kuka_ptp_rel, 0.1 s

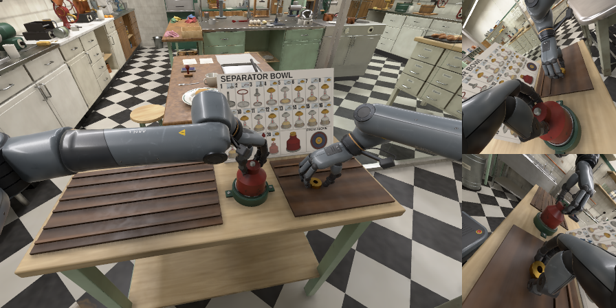R joints 78 73 -83 90 134 -61 -72, 577 -233 26, 1 1 -100, 0 100 1, 39, tips 17 19 124, 26 74 125, 6 74 125, -15 76 121. L joints 76 55 -70 118 66 -57 40, 548 -25 110, 1 -2 -100, -70 72 -2, 35, tips 17 -25 124, 26 -77 125, 6 -75 124, -14 -43 56. Torso joints 579. Base. Head 3 40. Camera 135 5 494, 77 4 -64, 6 -100 0

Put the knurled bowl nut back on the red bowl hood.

R: GRIP(16.1)
R: SET_thumb({thumb_x 0.0, thumb_y -1.6, thumb_z 0.0})
R: SET_middle({middle_x 0.0, middle_y 2.8, middle_z -0.1})
L: GRIP(35.9)
L: SET_index({index_x 0.1, index_y -1.0, index_z 0.2})
L: SET_middle({middle_x 0.0, middle_y -0.9, middle_z 0.1})
